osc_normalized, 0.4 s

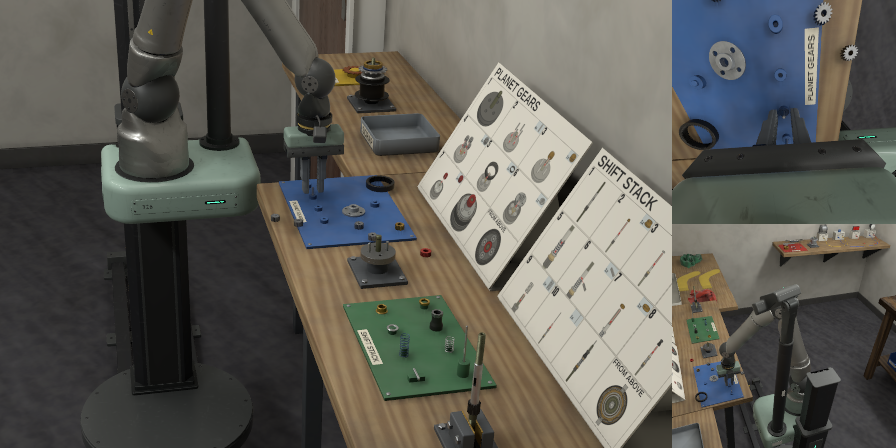R 248 299 27, 0 0 -100, 1 -100 0, 18. Base. Camera 2030 -78 865, -87 21 -45, 22 98 3

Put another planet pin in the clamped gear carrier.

[-0.001, -0.003, -0.006, 0.000, 0.000, 0.000, 0.99, 0.000, 0.000, 0.000]
